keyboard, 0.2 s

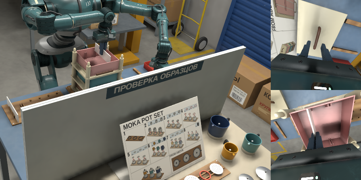R -55 826 1461, -1 100 1, -81 -1 -59, 3. L 262 973 1484, 0 100 -1, -59 1 81, 36. Base. Camera 1067, 8 58 81, 99 -14 0

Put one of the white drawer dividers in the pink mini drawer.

R> f2 x3
